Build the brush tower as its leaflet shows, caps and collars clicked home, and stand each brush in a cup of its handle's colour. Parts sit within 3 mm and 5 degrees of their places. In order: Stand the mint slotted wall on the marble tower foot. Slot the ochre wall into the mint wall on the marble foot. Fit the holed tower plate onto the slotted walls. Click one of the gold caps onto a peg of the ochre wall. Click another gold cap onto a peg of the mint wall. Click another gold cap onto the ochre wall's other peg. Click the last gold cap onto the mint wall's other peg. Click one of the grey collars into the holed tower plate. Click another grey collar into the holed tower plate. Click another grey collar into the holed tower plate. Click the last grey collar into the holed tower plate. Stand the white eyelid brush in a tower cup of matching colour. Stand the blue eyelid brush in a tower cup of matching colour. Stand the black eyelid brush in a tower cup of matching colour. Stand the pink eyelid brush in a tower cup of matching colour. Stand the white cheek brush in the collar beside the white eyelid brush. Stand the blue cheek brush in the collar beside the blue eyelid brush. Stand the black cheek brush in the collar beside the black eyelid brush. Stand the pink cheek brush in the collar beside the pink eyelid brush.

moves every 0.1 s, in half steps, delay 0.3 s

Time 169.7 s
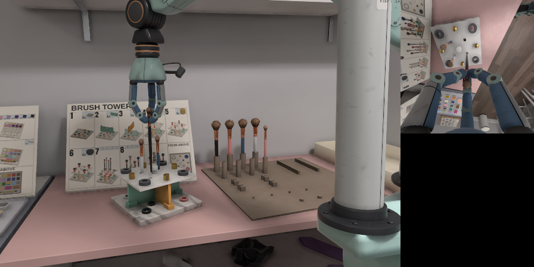C511 R470527444499600499497499400003t500490646i507504646m491505646e541437403

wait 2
R496510498
R492522495500500498500
R494528495
R496530498
R500538500
R502546500502500502500
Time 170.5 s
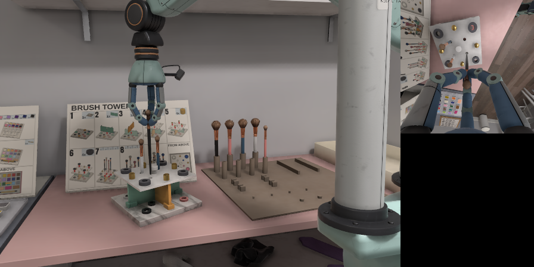C511 R469530444499600499497499400003t500490646i507504646m491505646e540438403

R502552500
R502552500500500502500
R502544500
R502532500
R502522500
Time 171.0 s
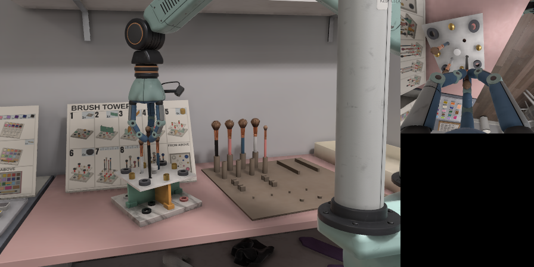C511 R469541444499600500497500400003t500490646i507504646m491505646e537441404

R500518500
R500510500
hold
hold
hold
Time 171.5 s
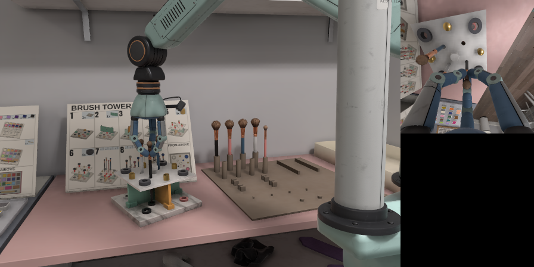C511 R469550444498600500497499400003t500490646i507504646m491505646e535445406

Rt500505498i494496497m506496497
Rt500499500i499500500m501500500
Rt500498500i502501500m498501500
Rt500496500i503502500m497502500
Rt500492500i509505500m493504500
Rt500492500i509505500m493504500
Rt500495500i506504500m496503500
hold
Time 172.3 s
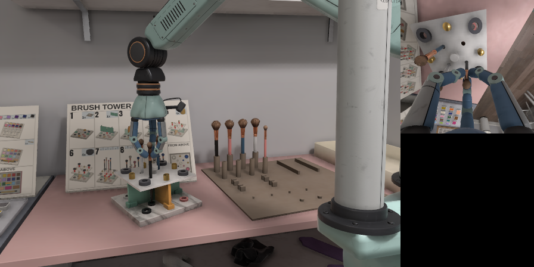C511 R469550444498600500497499400009t500487646i510506647m488506646e535445406

hold
hold
R500482500
R500460500t500498500i502501500m498501500
R502446502500502500500
R507444507500504500500
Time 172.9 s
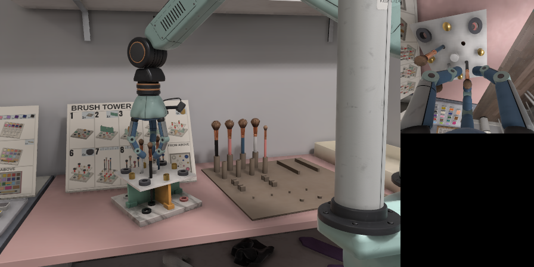C511 R469550444498600499497499400023t500480646i517510647m484510646e535445406

R528452521500508500500
R551466537500512500500
R567478553500518500500
R580486564498524498500
R586494567498528498500
